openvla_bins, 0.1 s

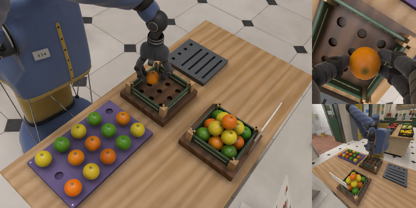R -12 -110 1175, -6 64 77, -96 -24 12, 45, tips 0 -34 176, 15 32 178, -15 34 178. Base. Camera 945, 8 -63 -77

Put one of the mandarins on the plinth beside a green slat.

143 123 138 128 130 130 50 128 128 128 128 128 128 128 128 128 128 128 128
